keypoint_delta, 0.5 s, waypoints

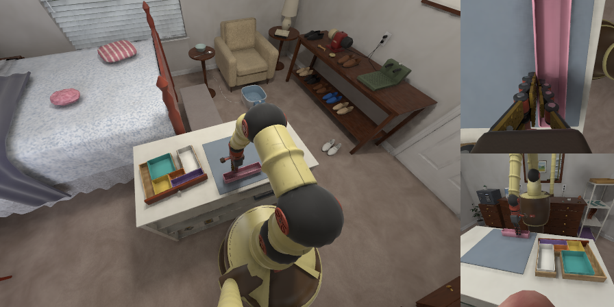R 34 956 498, 0 100 1, 36 1 -93, 2. Camera 1025, 0 84 55, 100 0 0

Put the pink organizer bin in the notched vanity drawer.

R485402497500501497499501506
